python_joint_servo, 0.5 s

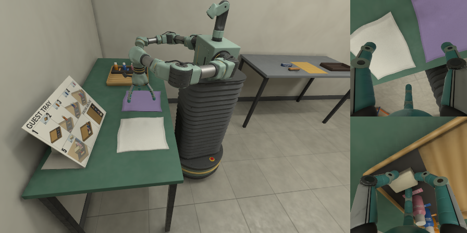R joints 61 72 -65 85 -129 102 134, 450 -533 42, 1 1 -100, 91 42 2, 39, tips 0 -32 146, 19 11 146, -24 14 146. L joints 98 29 -94 94 -119 109 -61, 523 132 169, 0 0 -100, 0 -100 0, 142, tips 0 82 147, 71 -41 147, -71 -41 147. Torso joints 339. Base. Camera 591 984 715, -25 -73 -64, -96 27 7
right.servo_j([1.057, 1.265, -1.141, 1.479, -2.259, 1.776, 2.344])
right.gripper.move(0.039)
right.move_thumb(0.000, -0.032, 0.146)
right.move_index(0.019, 0.011, 0.146)
right.move_middle(-0.024, 0.014, 0.146)
left.servo_j([1.704, 0.514, -1.632, 1.635, -2.070, 1.905, -1.065])
left.gripper.move(0.142)
left.move_thumb(0.000, 0.082, 0.147)
left.move_index(0.071, -0.041, 0.147)
left.move_middle(-0.071, -0.041, 0.147)
torso.move(0.339)
base.move(0.000, 0.000, 0.000)

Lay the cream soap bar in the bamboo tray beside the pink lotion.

right.servo_j([1.041, 1.258, -1.141, 1.468, -2.256, 1.755, 2.348])
right.gripper.move(0.024)
right.move_thumb(-0.001, -0.015, 0.140)
right.move_index(0.012, 0.008, 0.143)
right.move_middle(-0.006, -0.005, 0.135)
left.servo_j([1.703, 0.509, -1.633, 1.629, -2.070, 1.905, -1.067])
